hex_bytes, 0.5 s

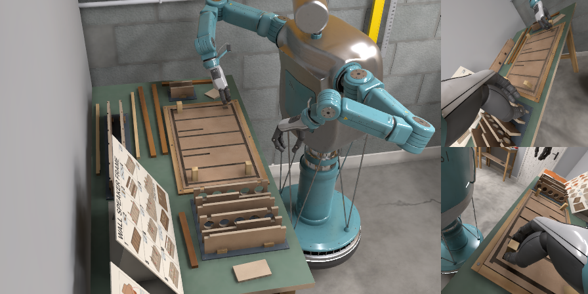R 30 1139 1806, 26 94 21, 18 17 -97, 15, tips 15 31 124, 22 62 125, 4 62 126. L 219 1024 1334, 0 100 0, 93 0 -38, 21, tips 15 -29 124, 21 -65 125, 4 -65 126. Base. Camera 1197, 0 61 79, 100 -1 0

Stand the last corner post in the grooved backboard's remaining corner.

7F380682C800800800FE28018007FF8047EA7FD800800800800800800800800800C8B800800800800800800800800800800800800
